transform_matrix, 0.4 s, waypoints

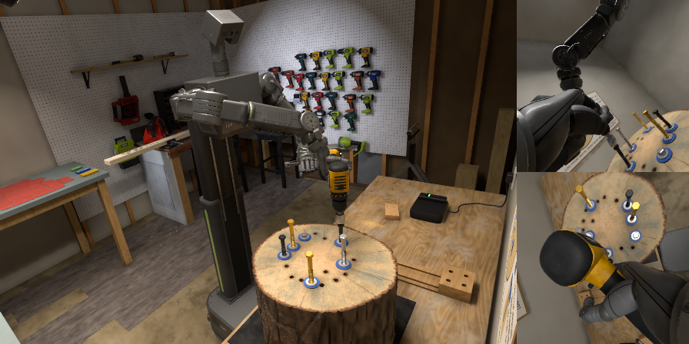R 651 -42 1162, 81 44 -38, -20 -40 -89, 28, tips 29 20 94, 18 83 101, 5 38 77, -8 30 70, -24 43 68. L 482 -36 1102, 54 -62 -57, -38 43 -82, 0, tips 29 -55 86, 17 -35 54, 5 -34 54, -8 -32 49, -18 -32 46. Base. Camera 1113 -817 1566, -69 61 -38, 70 71 -12
right matrix: 0.547 -0.200 0.813 0.651 -0.803 -0.399 0.442 -0.042 0.236 -0.895 -0.379 1.162; gripper: 0.028; thumb: 0.029 0.020 0.094; index: 0.018 0.083 0.101; middle: 0.005 0.038 0.077; ring: -0.008 0.030 0.070; little: -0.024 0.043 0.068
left matrix: -0.749 -0.381 0.543 0.482 -0.663 0.426 -0.616 -0.036 0.003 -0.821 -0.571 1.102; gripper: 0.000; thumb: 0.029 -0.055 0.086; index: 0.017 -0.035 0.054; middle: 0.005 -0.034 0.054; ring: -0.008 -0.032 0.049; little: -0.018 -0.032 0.046
base: 0.000 0.000 0.000

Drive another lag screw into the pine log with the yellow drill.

right matrix: 0.553 -0.224 0.802 0.648 -0.803 -0.400 0.442 -0.043 0.222 -0.888 -0.402 1.157; gripper: 0.013; thumb: 0.026 0.069 0.073; index: 0.018 0.074 0.103; middle: 0.005 0.032 0.064; ring: -0.008 0.035 0.038; little: -0.019 0.034 0.037
left matrix: -0.748 -0.380 0.544 0.484 -0.663 0.426 -0.615 -0.034 0.002 -0.821 -0.571 1.095; ring: -0.008 -0.032 0.050
